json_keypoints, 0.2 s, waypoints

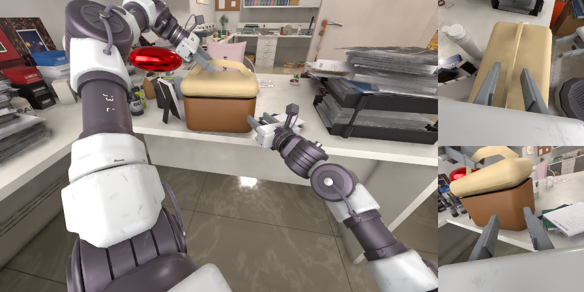R 503 454 102, 24 97 0, 97 -24 0, 48. L 474 661 218, 69 -32 -65, -59 -77 -24, 40. Camera 103 77 371, 45 67 -59, 83 -56 0
{"right": {"points": [474.3, 337.1, 102.2, 470.4, 461.8, 102.0, 536.3, 445.4, 102.0]}, "left": {"points": [391.8, 699.3, 296.4, 456.5, 637.5, 211.1, 491.6, 683.7, 225.2]}}

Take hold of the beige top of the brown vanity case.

{"right": {"points": [475.5, 339.3, 102.6, 471.7, 464.0, 102.4, 537.5, 447.5, 102.3]}, "left": {"points": [392.6, 699.0, 296.1, 457.4, 637.3, 210.8, 492.5, 683.5, 224.9]}}
